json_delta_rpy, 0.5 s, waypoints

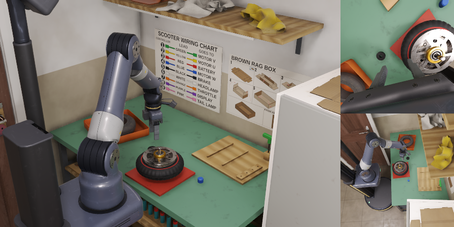R 480 202 139, 1 0 -100, -44 -90 0, 58. Base. Camera -595 -1011 1060, 62 64 -45, 72 -70 -1

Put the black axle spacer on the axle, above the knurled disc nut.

{"arm": {"position": {"x": 41.6, "y": 64.6, "z": -70.1}, "rotation": {"roll": 0.0, "pitch": 0.1, "yaw": 50.1}}, "base": {"forward": 0.1, "left": -0.1, "turn_left": 0.0}}
